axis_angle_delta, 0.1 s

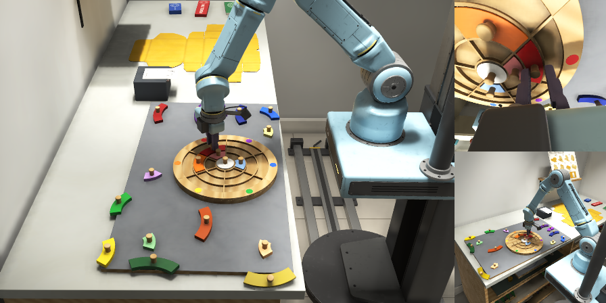R 523 76 54, -1 0 -100, 50 -87 0, 21. Base. Camera 462 1224 859, 2 -81 -58, -100 -2 0

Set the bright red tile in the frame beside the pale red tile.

position: -0.1 0.2 -0.1; rotation: -0.51 0.74 0.44 0.1
base: 0.0 0.0 0.0
